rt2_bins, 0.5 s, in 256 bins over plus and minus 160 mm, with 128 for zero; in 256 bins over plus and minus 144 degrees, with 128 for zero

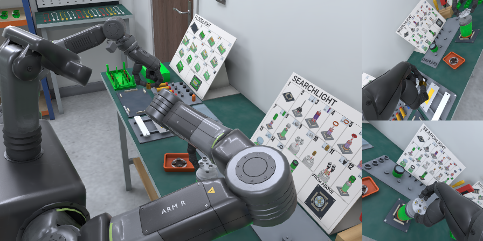R 462 -38 965, 5 -1 -100, 98 -17 5, 43, tips 15 17 124, 24 75 126, 6 76 125, -10 41 59, -22 41 54. L 493 350 1007, 0 0 -100, -77 64 0, 4, tips 17 -34 106, 18 -60 108, 6 -45 63, -11 -43 56, -22 -42 51. Base. Camera 33 -611 1533, 44 72 -53, 85 -52 0

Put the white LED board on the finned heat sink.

0 128 129 120 128 128 127 179 128 128 128 128 128 128 128 128 128 128 128 128 128 128 128 128 128 128 128 128 128 255 128 128 128 128 128 128 128 128 128 128 128 128 128 128 128 128 128 128
